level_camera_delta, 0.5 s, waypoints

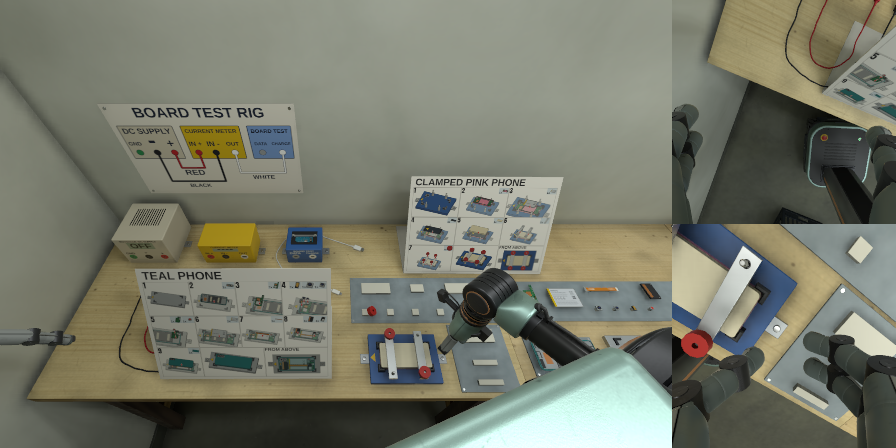R 277 744 276, 0 100 0, 78 0 62, 30, tips 0 -24 145, 12 23 146, -12 23 146. L -524 523 173, -6 98 16, 94 0 34, 126, tips 0 75 145, 12 -74 147, -12 -74 147. Base. Head -20 49. Camera 833, 0 76 65, 100 0 0

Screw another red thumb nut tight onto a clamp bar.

R562500549500400500501t500500500i500500500m500500500 L500500500500500500500 B500500500 E501500
